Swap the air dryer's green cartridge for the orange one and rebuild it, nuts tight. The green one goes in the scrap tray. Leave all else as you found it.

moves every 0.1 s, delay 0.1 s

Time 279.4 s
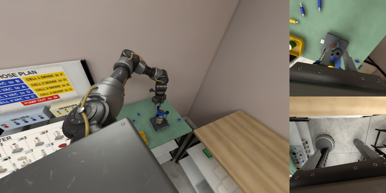C541 R643581182500600500555500417110e604499134 L529654391500600500584500555036e479551380 E556541

hold
hold
hold
L500500500500476500500
L500500500500452500500
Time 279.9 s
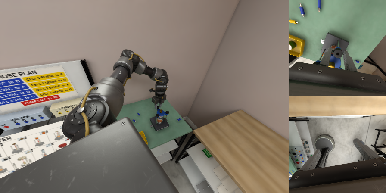C541 R643581182500600500555500417110e604499134 L529654391500600500583500556036e479551380 E556541

L500500500500437500500
L500500501500436500500
L499500501500436500500
L499500500500435500500
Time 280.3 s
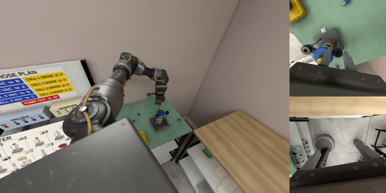C541 R643581182500600500555500417110e604499134 L529654391500600499517501599036e477554380 E556541

L500500500501435500500e498507501
L500500500500435500500
L501500500500435500500
L500500500500436500500
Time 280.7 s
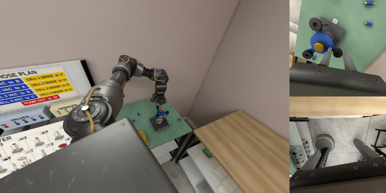C541 R643581182500600500555500417110e604499134 L529654391500600500435500576036e475557380 E556541

L500500500500436500500e498505500
L499500500500435500500
L500500499500436500500
L500500499500436500500
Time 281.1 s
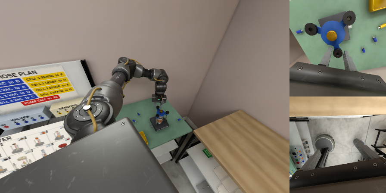C541 R643581182500600500555500417110e604499134 L529654391501600500400501499036e474560380 E556541

L500500500500436500500
L500500500500436500500e501505500
L500500500500435500500
L501500500500435500500e502499500
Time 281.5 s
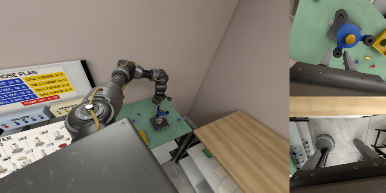C541 R643581182500600500555500417110e604499134 L529654391500600500436500424036e473563380 E556541

L500500500499435500500
L500499500499436500500
L499500500500435500500e499499500
L500500500500435500500
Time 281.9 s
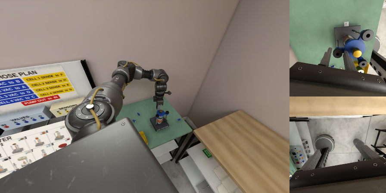C541 R643582182500600500555500417110e604499134 L529654391500600500517500401036e473564380 E556541

L500500500500435500500e500498500
L500500500500440500464
L500499500500460500500
hold
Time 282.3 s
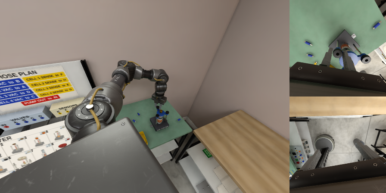C541 R643581182500600500555500417110e604499134 L529654391500600500584500446027e474564380 E556541

hold
L500500499500504500500
L500500499500524500500
L500500499500547500500
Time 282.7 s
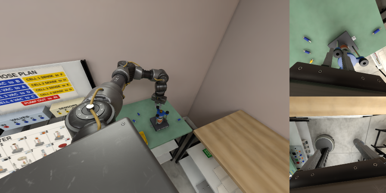C541 R643581182500600500555500417110e604499134 L529654391500600500586500449026e473564380 E556541

L500500499500561500500
L500500499500564500500e503492501
L500500499500564500500
L500500499500564500500
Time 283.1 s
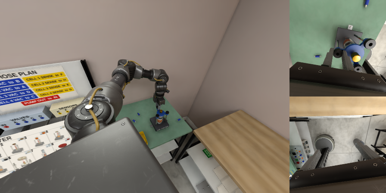C541 R643581182500600500555500417110e604499134 L529654391500600500524500403026e474563380 E556541

L500500499500564500500
L500500500500565500500e504493501
L500500500500565500500
L500500500500565500500
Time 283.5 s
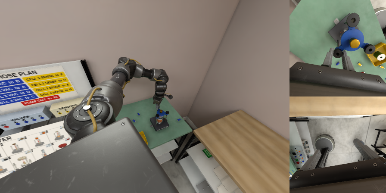C541 R643581182500600500555500417110e604499134 L529654391500600500441500419026e475560380 E556541

L500500500500564500500e503491500
L500500500500565500500
L500500500500565500500
L500500500500565500500
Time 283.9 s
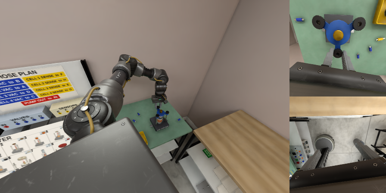C541 R643581182500600500555500417110e604499134 L529654391500600500402500482026e476557380 E556541

L500500500500564500500e504492500
L500500500500564500500
L501500500500565500500
L501500500500565500500
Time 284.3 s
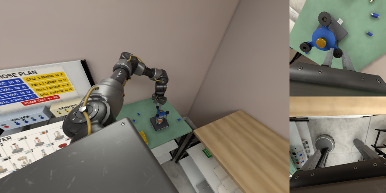C541 R643581182500600500555500417110e604499134 L529654391500600500430500571026e477554380 E556541

L501500500500565500500
L501500500500564500500
L501500500500565500500e499502501
L501500500500565500500
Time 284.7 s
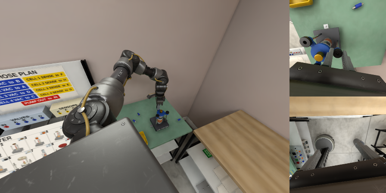C541 R643581182500600500555500417110e604499134 L529654391500600500498500600026e479551380 E556541

L501500499500565499500e498502500
L501500499500561499500
L500500499500542500500
hold
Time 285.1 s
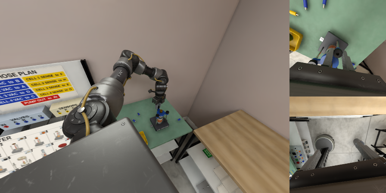C541 R643581182500600500555500417110e604498134 L529654391500600500579500561026e478551380 E556541

L500500500500505500500
hold
hold
L500500500500501500516
hold
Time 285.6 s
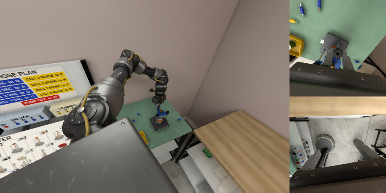C541 R643581182500600500555500417110e604498134 L529654391500600500584500555026e479551380 E556541

hold
hold
hold
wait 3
L500487500
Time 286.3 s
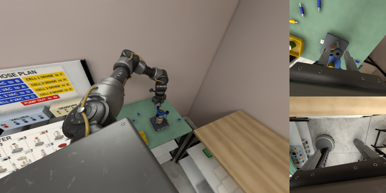C541 R643581182500600500555500417110e604498134 L529654391500600500584500554042e478551380 E556541

L499474498
L495461492
L488457482
L479461469
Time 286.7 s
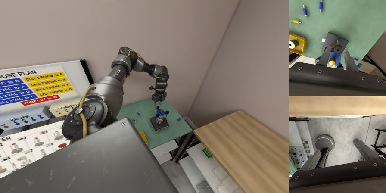C541 R643581182500600500555500417110e603498134 L528646390500600500584500554042e475547380 E556541

L473470460500500500538
L474480460
L479487469
L489494482
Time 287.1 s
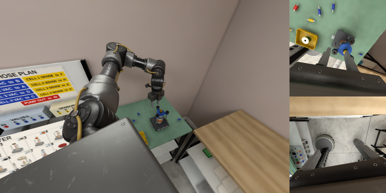C541 R643581182500600500555500417110e604498135 L520633377501600501584499554048e463542380 E556541

L496498493
hold
hold
hold
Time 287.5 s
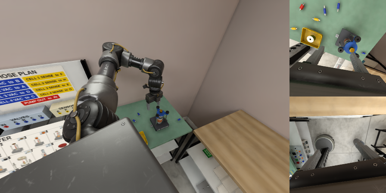C541 R643581182500600500555500417110e603498134 L517631372500600500584500554080e460541379 E556541

hold
hold
hold
hold
